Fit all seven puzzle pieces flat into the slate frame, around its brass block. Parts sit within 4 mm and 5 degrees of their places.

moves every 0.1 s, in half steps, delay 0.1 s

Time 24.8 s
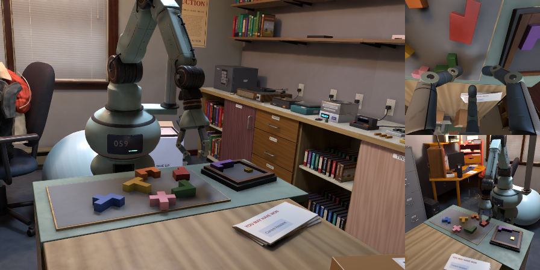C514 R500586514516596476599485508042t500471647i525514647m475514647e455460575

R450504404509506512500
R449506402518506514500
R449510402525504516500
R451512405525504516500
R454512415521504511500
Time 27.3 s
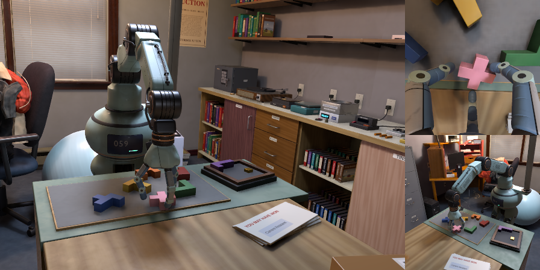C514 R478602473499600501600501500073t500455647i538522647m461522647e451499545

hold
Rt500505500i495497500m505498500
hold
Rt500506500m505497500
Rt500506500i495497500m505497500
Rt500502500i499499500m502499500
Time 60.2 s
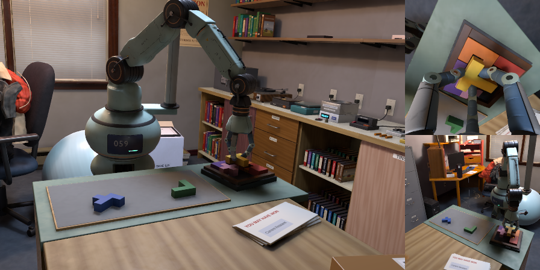C514 R536594550499600504560504420029t500476646i519511645m480511645e480474582

R500512500
R500510500
R500508500
R500506500
hold
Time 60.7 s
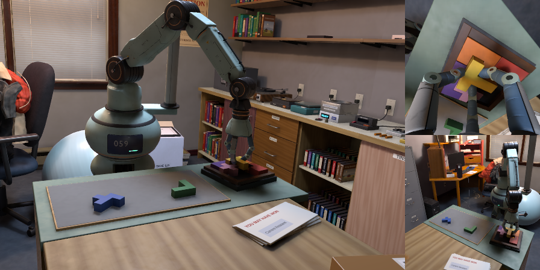C514 R536596550499600504560504420029t500476646i519511645m480511645e480475581

hold
Ri500496499m504494498
Rt500506498i500497500m503496499
Rt500502500i500499500m501499500
Rt500499500i501501500m499500500
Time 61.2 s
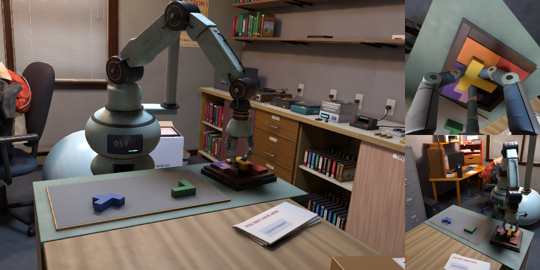C514 R536597550499600504560504420030t500476646i519511645m481511646e481475581

Rt500497500i502502500m497501500
Rt500495500i504503500m495502500
Rt500494499i506503500m493503500
Rt500496500i506503501
Rm497502501
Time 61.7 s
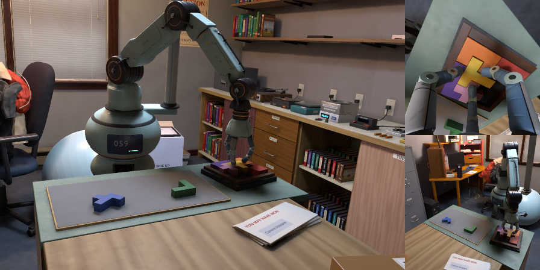C514 R536597550499600504560504420041t500470646i523514646m475514646e481475581

hold
hold
R500484500t500496500i504502500m495504500
R496468495m494504500
R479464474497496497500i504502500m496502500
R461466449493490494500
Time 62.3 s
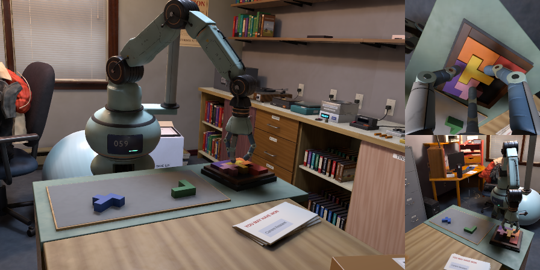C514 R535593550499600504560504420052t500466647i529517646m470517646e479473582

R449476428487484490500
R440484416482480486500
R436490413480476486500
R437494415482474492500
R438498412487474501500
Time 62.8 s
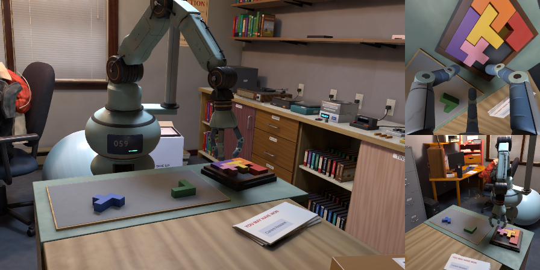C514 R522587530510599492571487431055t500465647i531518646m469518647e467466577

R438502410495474510500
R439506410506474517500
R442510411514476518500
R447512420515482516500
R452514431511486511500
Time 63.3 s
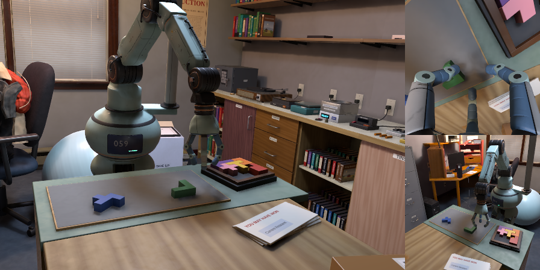C514 R505588506504600495587494451055t500465647i531518646m469518647e461473565

R467516453507492506500
R481516473501496502500
R493510488498498501500
R499504498
hold
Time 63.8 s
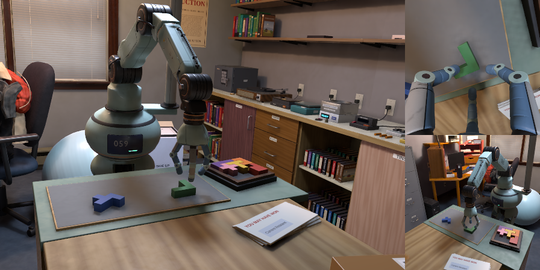C514 R497592495499600501590501457055t500465647i531518646m469518647e459482557

hold
R500508500
R500516500
R500526500500502500500
R502530499
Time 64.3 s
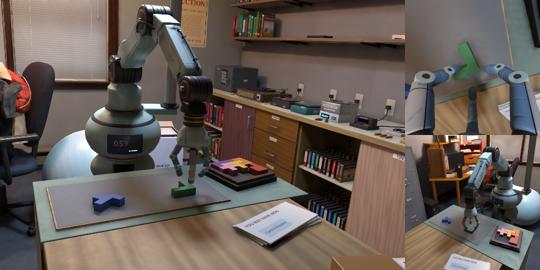C514 R497594495499600501590501457055t500465647i531518646m469518647e459483557

R500532500
R501530502
R500522500
R500514500
R500508500
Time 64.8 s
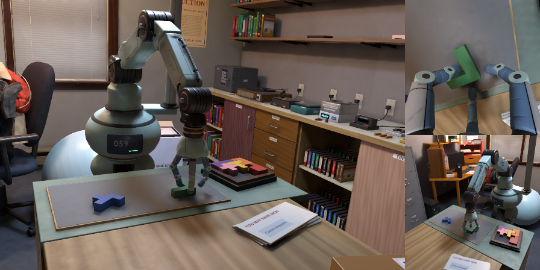C514 R497601495499600501590501457055t500465647i531518646m469518647e461487555

hold
hold
hold
Rt500512500i490494500m510494500
hold
Rt500512500i490494500m511494500
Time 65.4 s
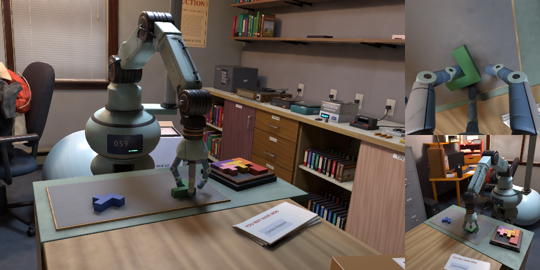C514 R497602495499600501590501457045t500471647i527516647m473516647e461488554

Rt500503499i497498499m503498499
Rt500506498i493496497m507496497
Rt500502499i498499499m502499499
Rt500505499i495497499m506497499
Rt500506498i493495497m507496497
